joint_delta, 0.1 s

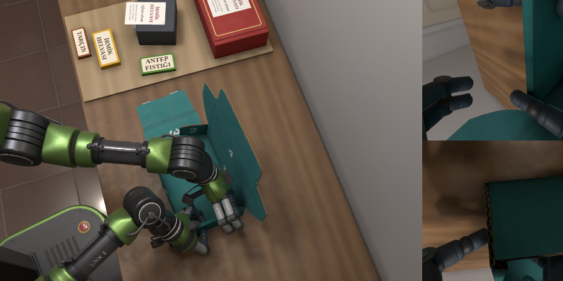R joints -17 -5 99 -45 -84 -58, 513 -186 28, 49 2 -87, 5 100 5, 6, tips 0 -10 129, 12 13 129, -12 12 131. L joints -33 27 65 3 -66 -66, 588 -225 102, 13 -83 -55, 36 55 -75, 42, tips 0 29 128, 12 -30 131, -12 -30 131. Torso joints 729. Base. Camera 433 -381 1208, 16 31 -94, 89 -46 0

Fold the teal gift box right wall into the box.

R501501502501498498494t500510493i500493497m500488493 L505504505531481475520t500531504i500501500m500500500 T499 B500500500
